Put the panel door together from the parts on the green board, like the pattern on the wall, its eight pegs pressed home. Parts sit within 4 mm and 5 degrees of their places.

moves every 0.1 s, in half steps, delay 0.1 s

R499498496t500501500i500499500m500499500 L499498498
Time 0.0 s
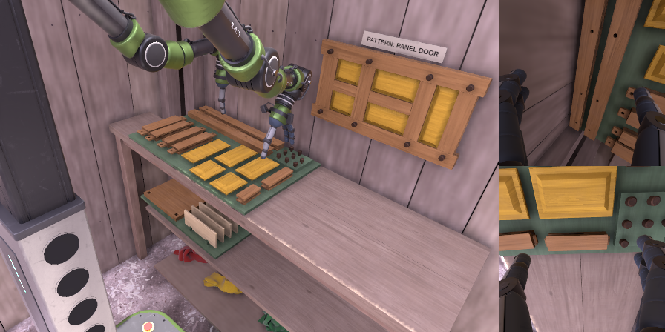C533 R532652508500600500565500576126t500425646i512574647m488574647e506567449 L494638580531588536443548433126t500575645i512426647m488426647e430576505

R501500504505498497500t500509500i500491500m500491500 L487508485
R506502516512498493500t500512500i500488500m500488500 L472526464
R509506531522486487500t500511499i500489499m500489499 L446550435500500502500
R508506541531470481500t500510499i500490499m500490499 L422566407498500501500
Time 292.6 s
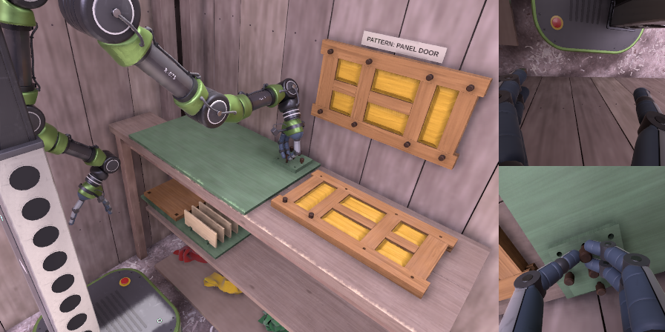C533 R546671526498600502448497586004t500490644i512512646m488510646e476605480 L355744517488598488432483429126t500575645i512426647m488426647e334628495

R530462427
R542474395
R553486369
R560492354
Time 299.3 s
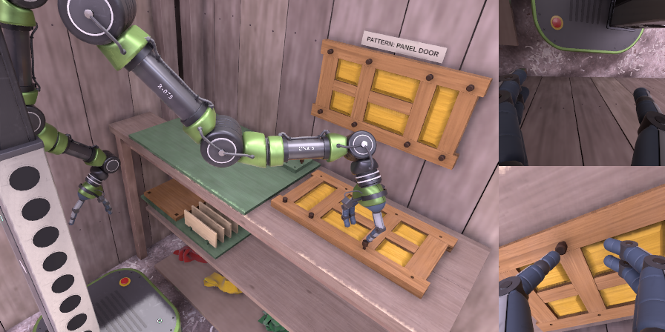C533 R585668429501600499448501586054t500464645i512535647m488535646e489609439 L356744517488598488432482429126t500575645i512426647m488426647e334628495

hold
R495504503
R498512501
R498520500
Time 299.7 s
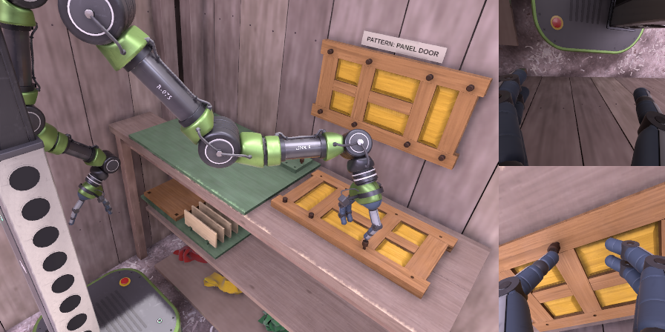C533 R584668431501600499448502586057t500462645i512536647m488536646e488611440 L356744517488598488432483429126t500575645i512426647m488426647e334628495

R496526501
R496530501
R493536502
R496534501
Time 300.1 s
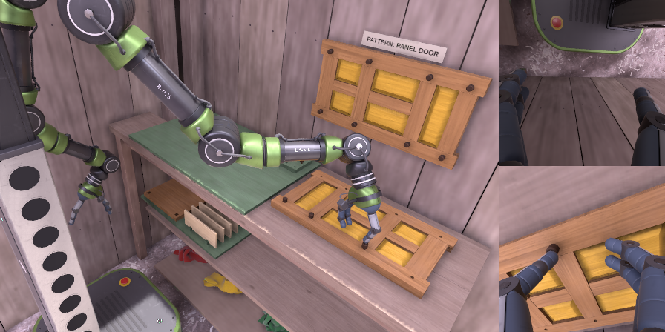C533 R584672431502600498448503586058t500462645i512536647m488536646e488610440 L355744517488598488432483429126t500575645i512426647m488426647e334628495

R493536502
Rt500502501
R494528501
hold
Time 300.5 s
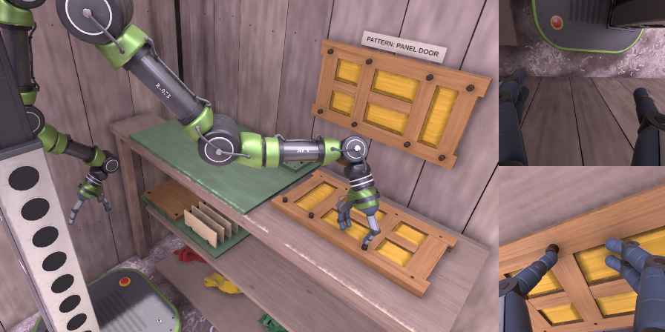C533 R584673431503600497448505586059t500461645i512536647m488536646e488610440 L355744517488598488432483429126t500575645i512426647m488426647e334628496

Rt500502502
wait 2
R494518499
R494508499
R494490499
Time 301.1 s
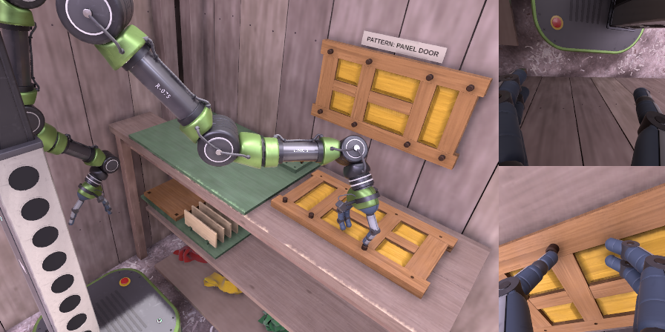C533 R584673431504600496448505585058t500461646i512536647m488536646e488610441 L355744517488598488432483429126t500575645i512426647m488426647e334628496

R493470504505498505500t500505501i500496500m500496501
R486456523505492503500t500513500i500488500m500488501
R480446549504484501500t500513499i500488500m500488500
R465456586502472500500t500514499i500488500m500487500
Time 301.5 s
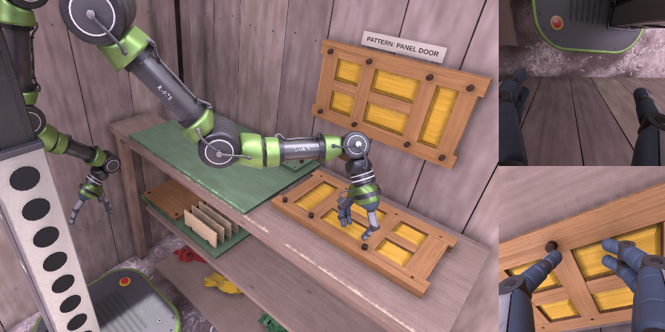C533 R584670432502600498447503585049t500466647i512532647m488532647e487611440 L356744517488598488432482429126t500575645i512426647m488426647e334628495

R455472619501464502500t500507499i500493500m500494500
R447488641501456502500t500506500i500495500m500494500
R444496653501454502500t500503499i500498499m500498499
R443498657501452502500t500509497i500493498m500493498
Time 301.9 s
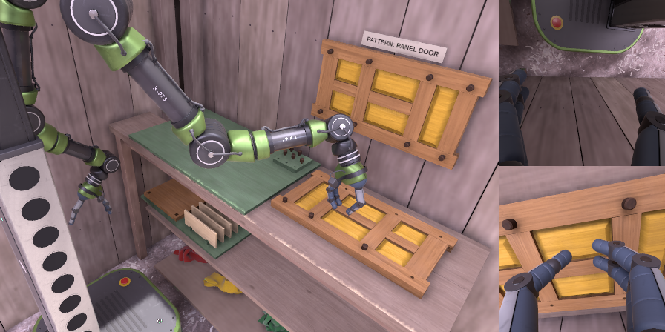C533 R577665451501600499431501572024t500480646i512521647m488520647e481615445 L355744517488598488432483429126t500575645i512426647m488426647e334628495

R441500658502450500500t500503499i500497499m500497499
R441498658502450500500t500509497i500493498m500492498
R441500657501450502500t500497502i500501501m500501501
R443498659501452502500t500503500i500498500m500498500
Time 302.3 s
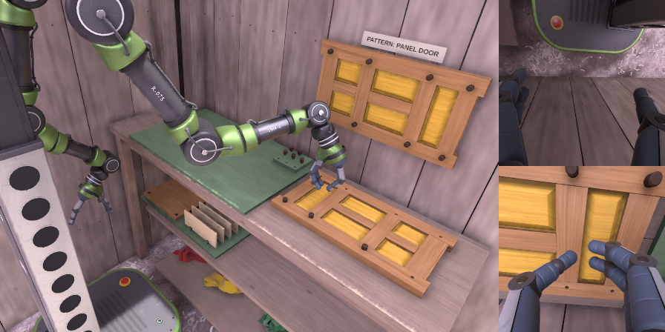C533 R569665473501600500416501554014t500486644i512516645m488516645e474618452 L356744517488598488432483429126t500575645i512426647m488426647e334628495

R443500659501452502500t500495502i500502501m500503501
R443500659503452503500t500496501i500502501
R443500659503452503500i500502501
R441498657501452502500
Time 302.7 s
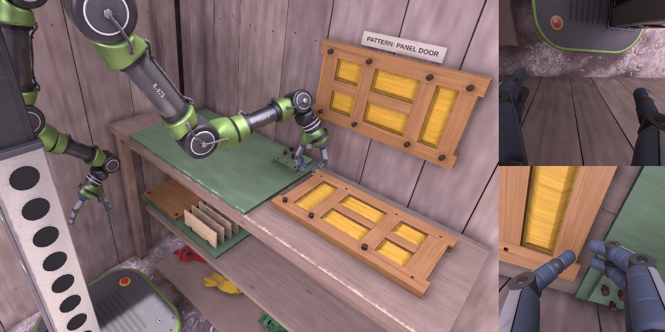C533 R559665502499600500403499526017t500483645i512517646m488516646e470618460 L355744517488598488432482429126t500575645i512426647m488426647e334628495

R441500657501452502500
R443500651502452500500
R447500641502456500500
R458500615502464500500
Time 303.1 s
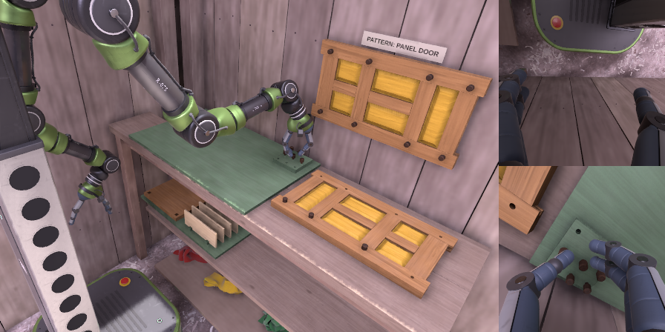C533 R552666524498600500400498503019t500482645i512517647m488517646e469615469 L355744517488598488432483429126t500575645i512426647m488426647e334628495

R469498585502474500500
R480498549502484500500
hold
hold
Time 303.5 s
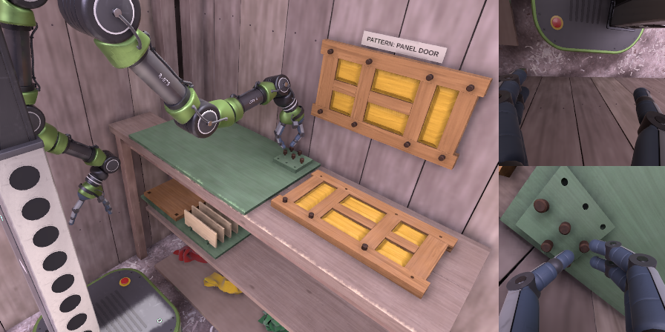C533 R546666541498600500401498485019t500482645i512517647m488517646e469612476 L355744517488598487432482429126t500575645i512426647m488426647e334628495

hold
R500498500
hold
hold
R500504498
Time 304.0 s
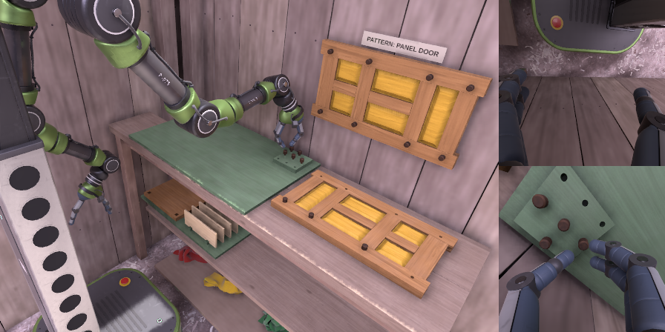C533 R546666542498600500401498484019t500482645i512517647m488517646e469611476 L355744517488598488432483429126t500575645i512426647m488426647e334628495

R500512498
R500518498500502502500
R500520500
R500524500
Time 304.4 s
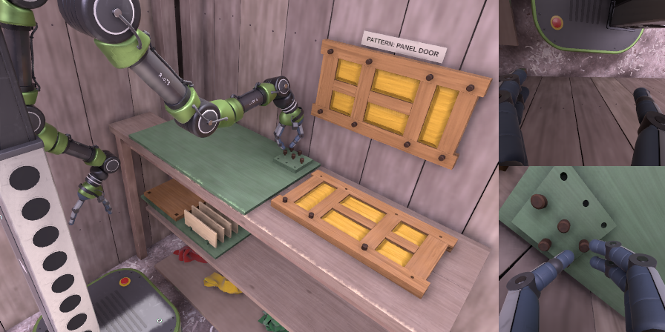C533 R546668541497600500401497485019t500482645i512517647m488517646e470611477 L355744517488598488432483429126t500575645i512426647m488426647e334628495

R499528498498500500500
R499528498
R499524498
hold
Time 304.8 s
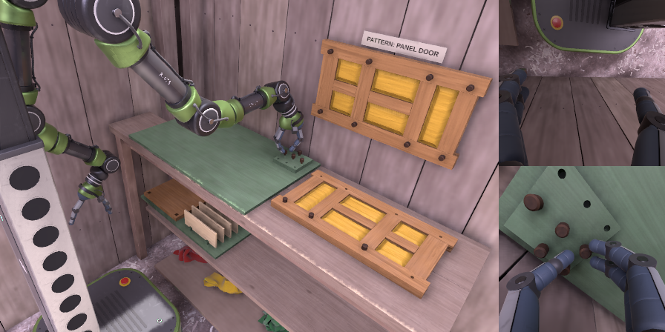C533 R546672541497600499401497485019t500482645i512517647m488517646e470611477 L355744517488598488432483429126t500575645i512426647m488426647e334628495

hold
hold
hold
Rt500505500i500495500m500496500
hold
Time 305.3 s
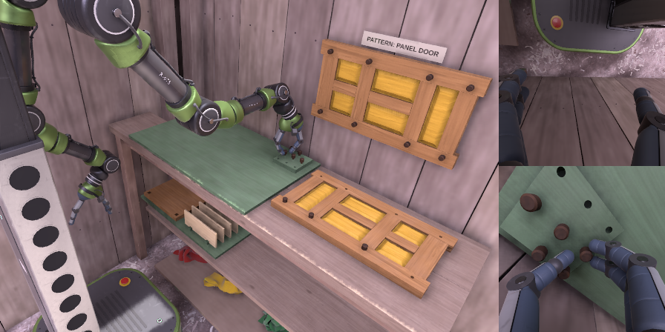C533 R546674542497600499401497485019t500482645i512517647m488517646e470611477 L355744517488598488432483429126t500575645i512426647m488426647e334628495

Rt500505500i500495500
Rt500505500i500495500m500496500
Rt500505500i500495500m500496500
Rt500501499i500499499m500501500
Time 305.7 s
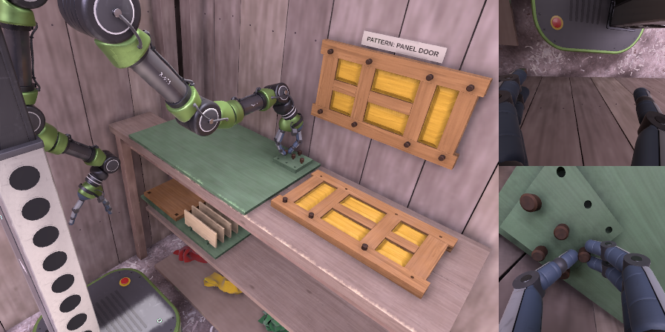C533 R546674542497600499401497485008t500487646i512512647m488513646e470611477 L355744517488598488432483429126t500575645i512426647m488426647e334628495

Rt500506497i500495497m500496498
Rt500512494i500490495m500491496
Rt500516492i500487494m500487494
Rm500488495
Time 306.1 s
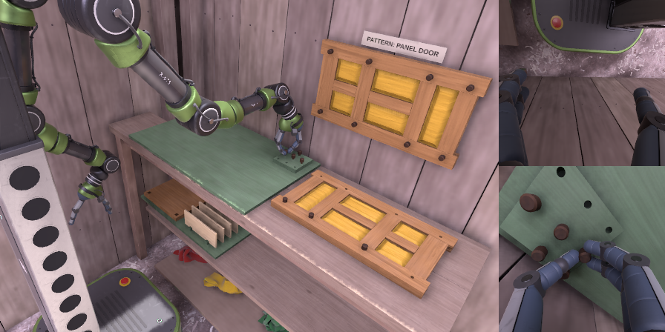C533 R546674541497600499401497485005t500490644i512511646m488512646e470611477 L355744517488598488432483429126t500575645i512426647m488426647e334628495

R498494500t500513494i500489496
R498486500m500488495
R498474500
R499462498
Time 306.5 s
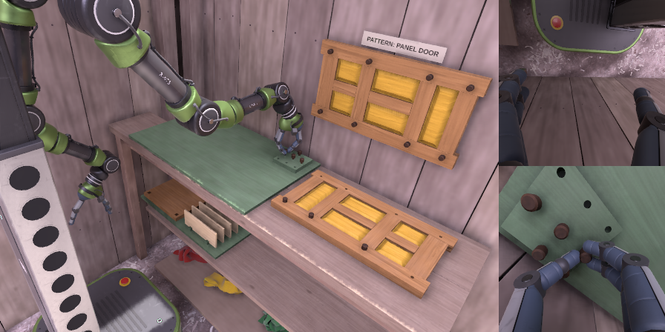C533 R546673542497600499401497485004t500490644i512510646m488512646e470611477 L355744517488598488432483429126t500575645i512426647m488426647e334628495

R497454497
R497452495
R497458497
hold
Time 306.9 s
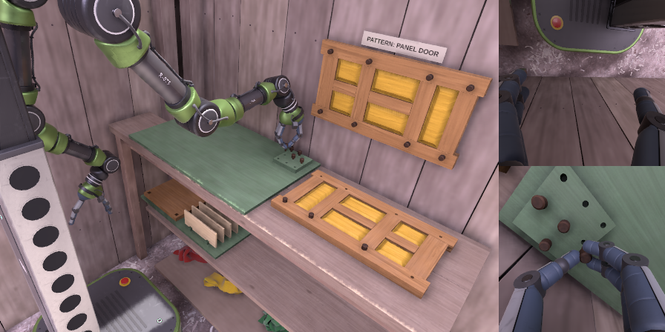C533 R546666541497600499401497485004t500490644i512510646m488512646e470611477 L355744517488598488432483429126t500575645i512426647m488426647e334628495

R499486498
hold
hold
hold
hold
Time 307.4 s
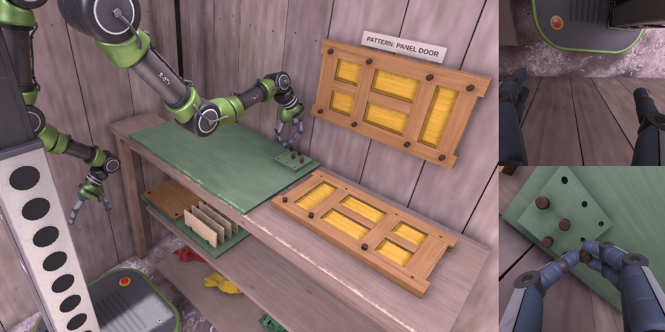C533 R546664541497600499401497485004t500490644i512510646m488512646e470611477 L355744517488598488432483429126t500575645i512426647m488426647e334628495

hold
hold
R499500498
Ri500489495m500487494
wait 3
B500497500
B500487500
B499473501
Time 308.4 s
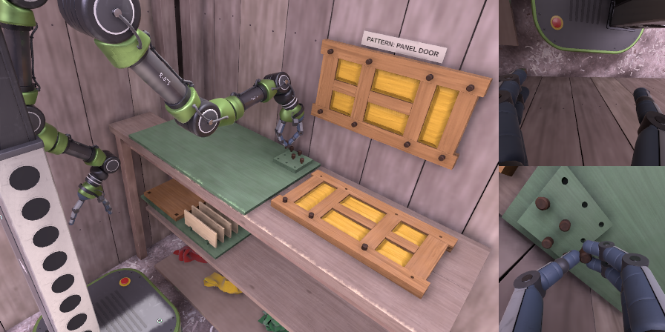C533 R546664541497600499401497485004t500490644i512510646m488512646e470611476 L356744517488598487432483429126t500575645i512426647m488426647e334628495

B499460501
B499450501
B499443501
B498440502
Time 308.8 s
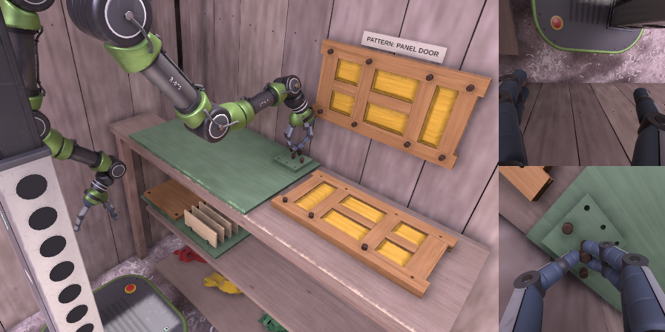C533 R556664531497600499401497485004t500490644i512510646m488512646e481611466 L366744506488598487432483429126t500575645i512426647m488426647e345628484

B498441502
B498446501
R496496501 B499454501
B499465501
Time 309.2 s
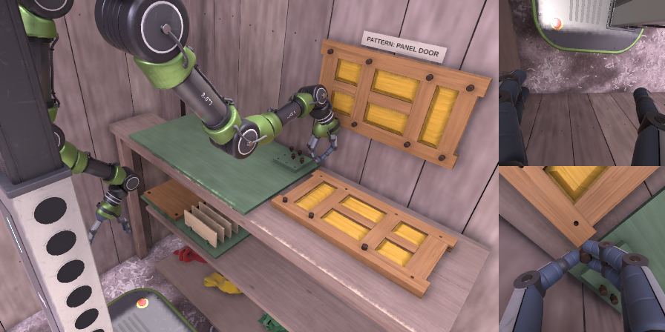C533 R574664513497600499401497484004t500490644i512510646m488512646e498611448 L384744488488598488432483429126t500575645i512426647m488426647e362628466

B500478500
hold
hold
Rt500512495m500486494
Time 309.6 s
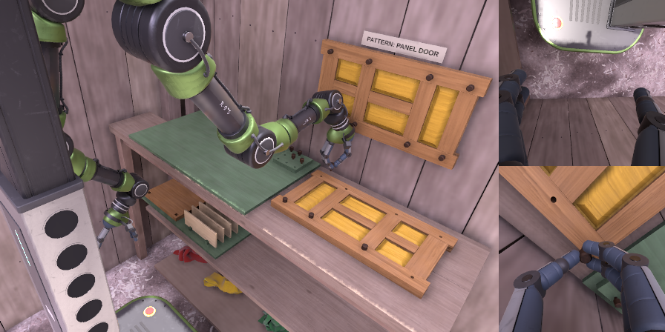C533 R582664505497600500401497484004t500490644i512510646m488512646e506611441 L392744480488598488432483429126t500575645i512426647m488426647e370628459

hold
hold
hold
hold
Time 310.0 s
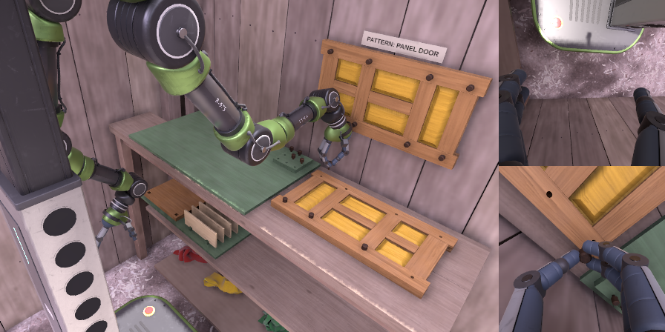C533 R581664507497600499401497484004t500490644i512509646m488512645e505611442 L390744481488598487432483429126t500575645i512426647m488426647e369628459

hold
hold
R497498497
R502498482500506500500
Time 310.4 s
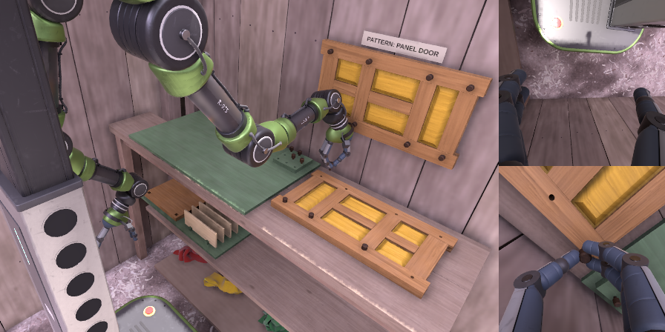C533 R581664506497600499401497484004t500490644i512509646m488512645e506611441 L391744481488598487432482429126t500575645i512426647m488426647e370628459

R510498459500512500500
R522498425500524500500
R532498393500534500500
R539500363500542500500
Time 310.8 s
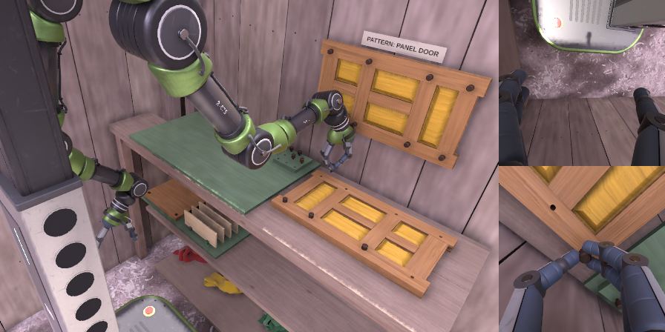C533 R583664501497600499401497490004t500490644i512509646m488512645e505613439 L391744481488598487432483429126t500575645i512426647m488426647e370628459

R545498350500546500500
R547498343500548500500
R548498339500550500500
R546498338498550500500
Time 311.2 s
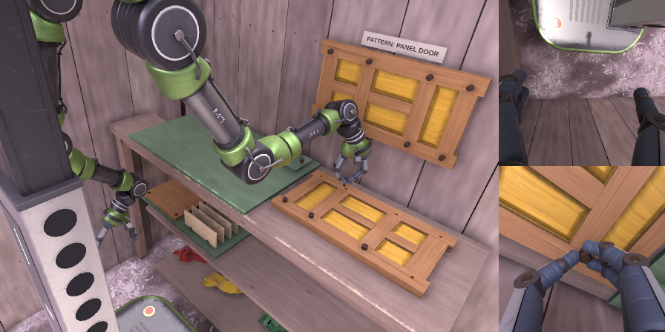C533 R590664479497600501401497514004t500490644i512509646m488512645e505617429 L391744481488598487432483429126t500575645i512426647m488426647e370628459

R546500338498550500500
R548498339498550500500
R546498338498550500500
R547498341498550500500
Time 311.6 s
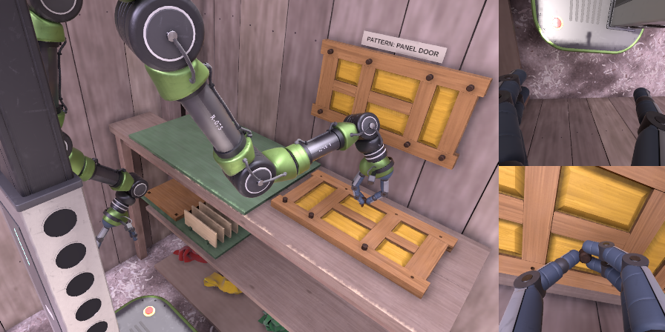C533 R597664453497600501409497541004t500490644i512509646m488512645e506619421 L391744481488598487432483429126t500575645i512426647m488426647e370628459

R545498340498550500500
R547498341498550500500
R545498340499550498500
R544500344499548498500
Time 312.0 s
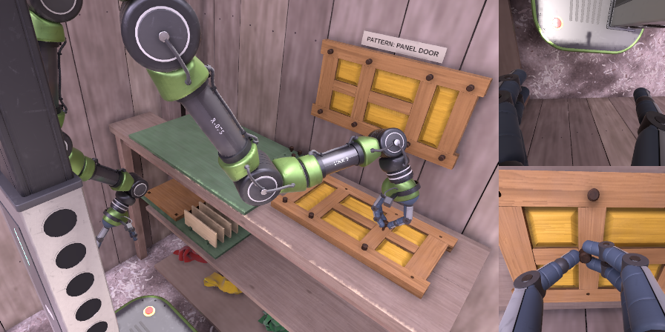C533 R605664428497600502423497564004t500490644i512509646m488512645e511618413 L391744481488598487432483429126t500575645i512426647m488426647e370628459

R541504356500546500500
R533512380500538500500
R524520411498528500500
R513526448498516500500
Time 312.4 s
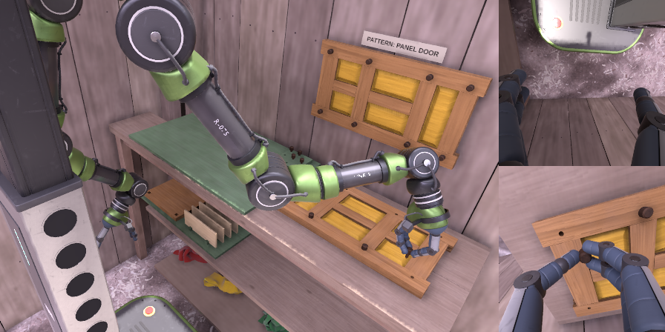C533 R612665404498600503442497582004t500490644i512509646m488512645e517615406 L391744481488598487432483429126t500575645i512426647m488426647e370628459

R504524474
hold
hold
R498500500
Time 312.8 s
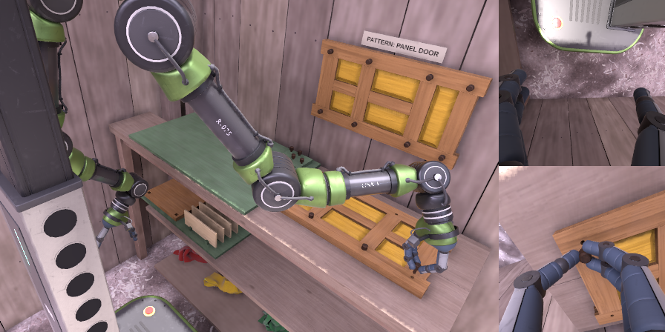C533 R614669397498600502448497585004t500490644i512509646m488512645e520614404 L391744481488598487432483429126t500575645i512426647m488426647e370628459

hold
hold
hold
R498502501500500498500
R496506501
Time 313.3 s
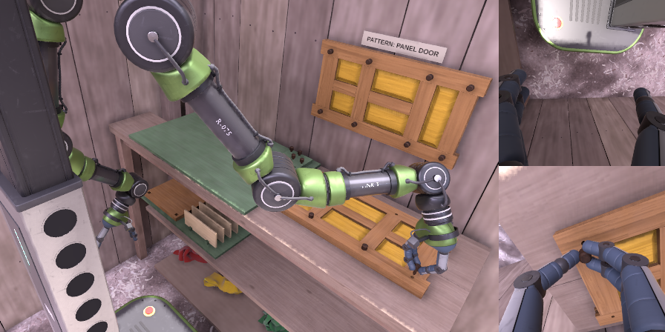C533 R614669397498600502448498585004t500490644i512509646m488512645e520614404 L391744481488598488432483429126t500575645i512426647m488426647e370628459

R496508501
R496510499
R498510500
R498512500
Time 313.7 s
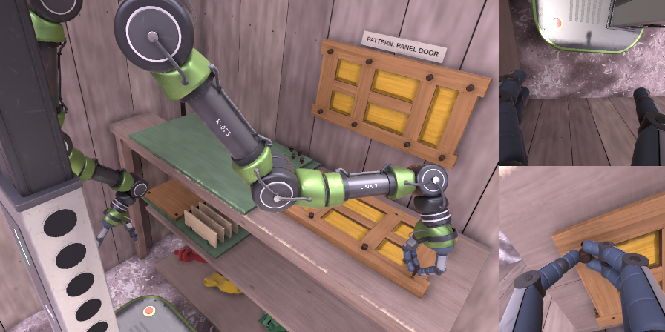C533 R614671398499600502448498585004t500490644i512509646m488512645e519614404 L391744481488598487432483429126t500575645i512426647m488426647e370628459

R498510500
R498508500
hold
hold
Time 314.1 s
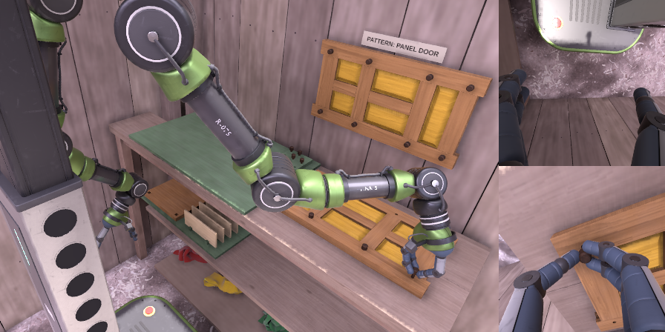C533 R614673397499600502448498585004t500490644i512509646m488512645e519614404 L391744481488598487432483429126t500575645i512426647m488426647e370628459

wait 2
R496502501t500515493i500487494m500483491
R496506501t500516493i500486494m500482491
R496510501
R498512501t500516492
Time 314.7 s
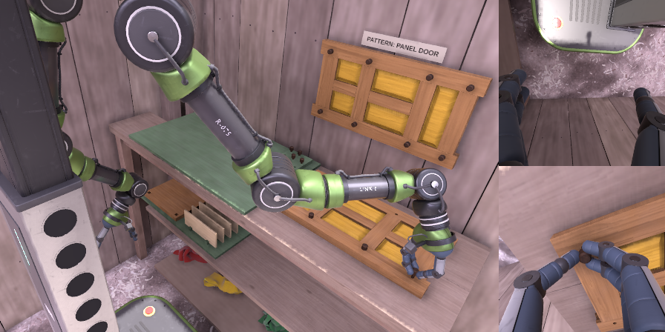C533 R614673397499600502448498585003t500490644i512509645m488511645e519614404 L391744481488598487432483429126t500575645i512426647m488426647e370628459

hold
Rt500513495i500490496m500487494
R498506500t500504499i500497499m500495499
R498500500t500499500i500501500m500501500
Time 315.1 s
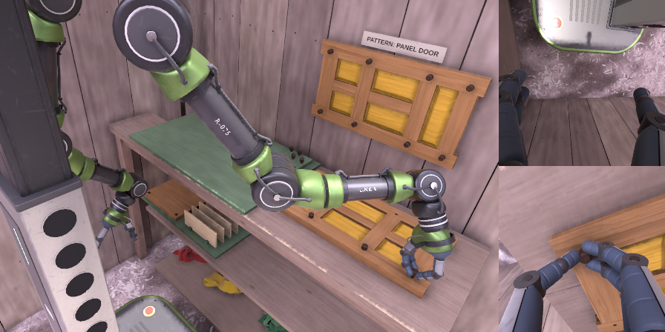C533 R614674398499600502448498586003t500490644i512509645m488511645e519614404 L391744481488598487432483429126t500575645i512426647m488426647e370628459

Rt500498500i500502500m500502500
R496496499t500501500i500499500m500499500
R496488501t500500499i500501500m500500499
R495480503t500494499i500508500m500505499
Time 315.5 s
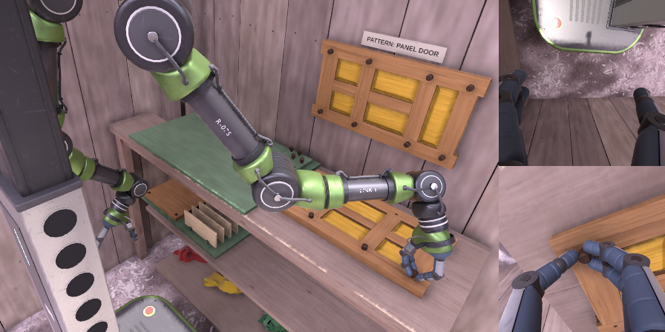C533 R614675398499600502448498585008t500487645i512510645m488513646e519614404 L391744481488598487432482429126t500575645i512426647m488426647e370628459

R492470508499500498500t500482500i500520500m500517500
R488466516497500497500t500475500i500526500m500525500
R484470523497500497500t500483501i500517501m500516501
R481474528497500497500
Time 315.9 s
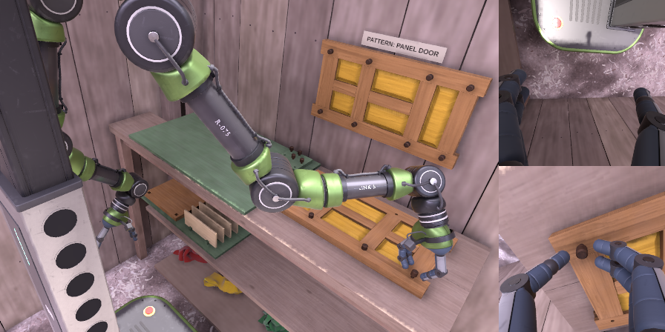C533 R613671399500600501448499585039t500472645i512527646m488528646e518615405 L391744481488598488432483429126t500575645i512426647m488426647e370628459

R479482534497500497500t500499501
R477490536
R477496534
R481498526498500500500t500498500i500502500m500502500
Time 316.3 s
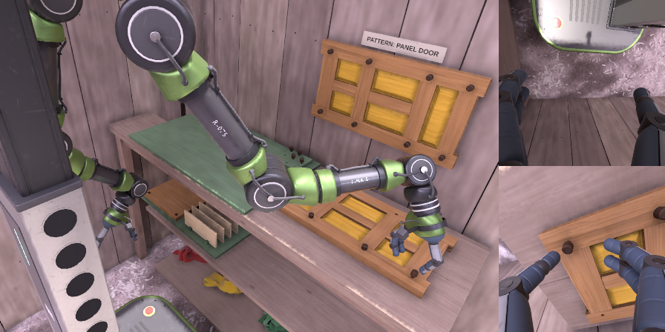C533 R611668403501600500448501585054t500464646i512535647m488535646e515616407 L391744481488598487432483429126t500575645i512426647m488426647e370628459

R487498519
Ri500502500
hold
hold
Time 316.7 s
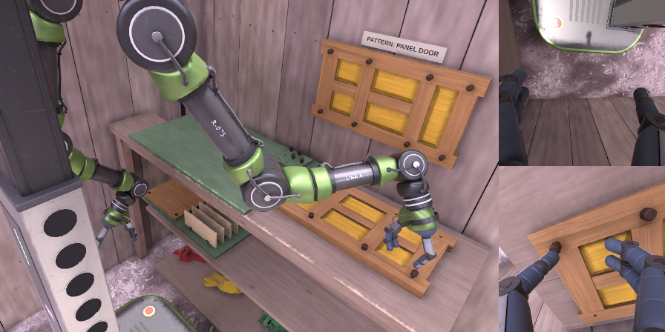C533 R608668407501600499448502585057t500463646i512536647m488536646e514617408 L391744481488598487432483429126t500575645i512426647m488426647e370628459

R496504499
R496512499
R496522499
R498526500
